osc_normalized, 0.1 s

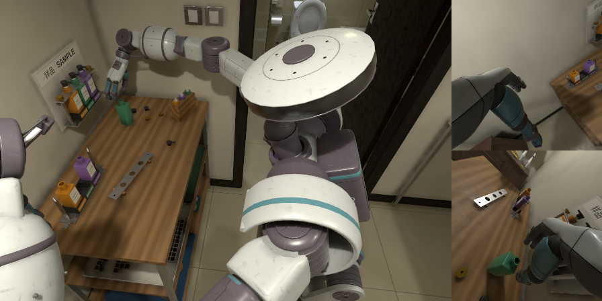R 894 -529 1011, 26 -2 -97, 14 99 1, 71, tips 21 12 153, 34 103 154, 9 103 154. L 608 307 1306, 0 0 -100, -100 0 0, 119, tips 22 14 152, 30 -130 154, 6 -130 154. Base. Camera 157 497 1761, 14 -70 -70, -98 -20 1

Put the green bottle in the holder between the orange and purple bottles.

[0.000, -0.001, -0.035, 0.000, 0.000, 0.000, -0.19, 0.000, 0.000, 0.000, 0.000, 0.000, 0.000, 0.000, 0.000, 0.000, 0.000, 0.000, 0.000, 0.000, 0.000, 0.000, -1.00, 0.000, 0.000, 0.000, 0.000, 0.000, 0.000, 0.000, 0.000, 0.000, 0.000, 0.000, 0.000]
